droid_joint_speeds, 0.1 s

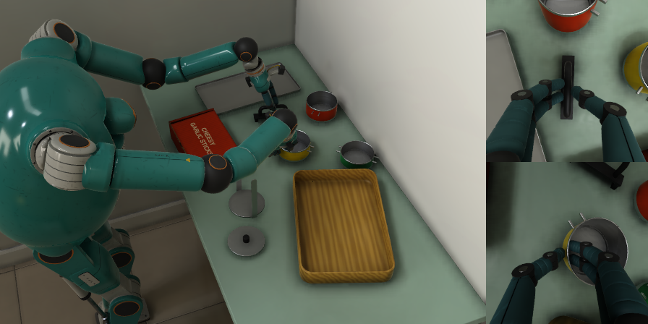R joints 79 25 -65 52 89 -59 20, 609 12 819, 13 44 -89, 94 22 25, 2, tips 0 -11 146, 12 9 147, -12 8 147. L joints 57 18 -8 70 22 -91 96, 642 195 841, 34 -6 -94, -21 -98 -2, 9, tips 0 15 145, 12 -12 147, -12 -12 147. Torso joints 473. Base. Camera 153 -1271 2151, 18 68 -71, 96 -28 -2

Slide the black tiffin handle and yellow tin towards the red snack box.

[0.00, -0.01, 0.00, -0.01, 0.00, 0.00, -0.01, 1.00, 0.000, 0.000, 0.000, 0.000, 0.000, 0.000, 0.000, -0.003, -0.009, 0.01, 0.00, 0.00, -0.01, 0.00, 0.00, 0.00, 0.98, 0.000, 0.016, 0.001, 0.000, 0.014, 0.000, 0.000, -0.010, 0.001, 0.000, 0.000, 0.000, 0.00]
